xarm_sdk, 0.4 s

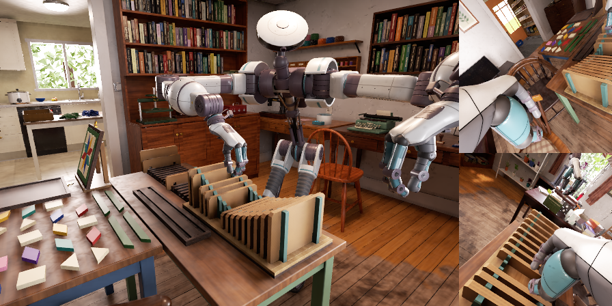R 683 98 180, 2 1 -100, 26 97 1, 20, tips 19 40 153, 29 80 155, 5 81 155. L 805 615 281, 0 0 -100, -76 65 0, 17, tips 19 -40 153, 30 -78 155, 6 -78 155. Base. Camera 1430 637 487, -77 -58 -26, -59 80 -1
right.set_servo_cartesian([683.2, 97.9, 179.7, 179.3, 1.1, 165.0])
right.set_gripper_position(145)
right.move_thumb(19.3, 40.0, 153.2)
right.move_index(29.5, 80.4, 154.8)
right.move_middle(5.2, 81.0, 154.6)
left.set_servo_cartesian([805.0, 615.4, 280.6, 179.9, -0.1, -130.4])
left.set_gripper_position(124)
left.move_thumb(19.1, -40.0, 152.9)
left.move_index(29.6, -77.8, 155.0)
left.move_middle(6.1, -77.8, 154.7)
base.move(0.0, 0.0, 0.0)

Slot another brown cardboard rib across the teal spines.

right.set_servo_cartesian([653.2, -1.7, 196.6, 180.2, 0.3, 164.5])
right.move_thumb(19.3, 39.2, 153.2)
left.set_servo_cartesian([804.9, 615.7, 280.1, 179.8, -0.1, -130.4])
left.set_gripper_position(123)
left.move_thumb(18.9, -39.8, 152.7)
left.move_index(29.6, -77.7, 155.0)
left.move_middle(6.2, -77.7, 154.7)
base.move(-0.1, 0.0, 0.0)
